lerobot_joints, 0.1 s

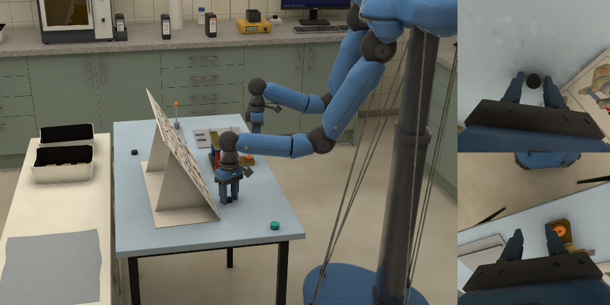R joints -10 9 103 0 -112 3, 473 -146 82, 0 0 -100, -12 99 0, 46. L joints 4 20 75 0 -95 -49, 558 247 14, -1 0 -100, 71 70 0, 42. Torso joints 789. Base. Camera 427 2101 1065, 6 -90 -42, -100 -7 0
{"right_j1.pos": -10.1, "right_j2.pos": 8.7, "right_j3.pos": 103.4, "right_j4.pos": 0.0, "right_j5.pos": -112.2, "right_j6.pos": 3.1, "right_grip.pos": 48, "left_j1.pos": 3.8, "left_j2.pos": 20.2, "left_j3.pos": 75.0, "left_j4.pos": 0.0, "left_j5.pos": -95.5, "left_j6.pos": -49.1, "left_grip.pos": 45, "t1.pos": 788.7, "forward.pos": 0.0, "left.pos": 0.0, "turn_left.pos": 0.0}

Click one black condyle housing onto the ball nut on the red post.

{"right_j1.pos": -10.1, "right_j2.pos": 8.7, "right_j3.pos": 103.4, "right_j4.pos": 0.0, "right_j5.pos": -112.2, "right_j6.pos": 3.1, "right_grip.pos": 48, "left_j1.pos": 3.8, "left_j2.pos": 20.2, "left_j3.pos": 74.9, "left_j4.pos": 0.0, "left_j5.pos": -95.5, "left_j6.pos": -49.1, "left_grip.pos": 2, "t1.pos": 788.7, "forward.pos": 0.0, "left.pos": 0.0, "turn_left.pos": 0.0}
